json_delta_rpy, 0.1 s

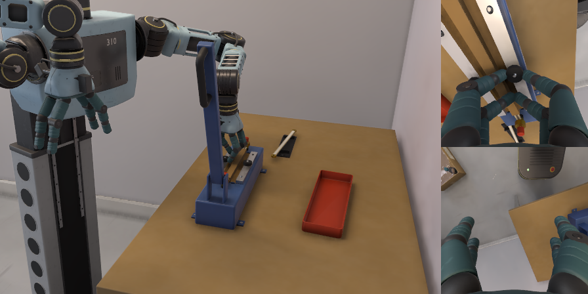R 329 -261 305, 0 0 -100, 0 100 0, 112, tips 19 -66 131, 19 66 131, -19 66 131, -19 -66 131. L 353 250 96, 0 12 -99, -100 1 0, 18, tips 18 17 130, 19 -17 131, -19 -5 126, -19 6 126. Base. Camera 1034 -813 640, -51 77 -38, 82 57 3

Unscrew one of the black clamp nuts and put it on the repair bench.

{"left": {"position": {"x": -3.3, "y": -1.6, "z": 0.1}, "rotation": {"roll": 0.0, "pitch": 0.0, "yaw": 11.9}, "grip": 0.02}}
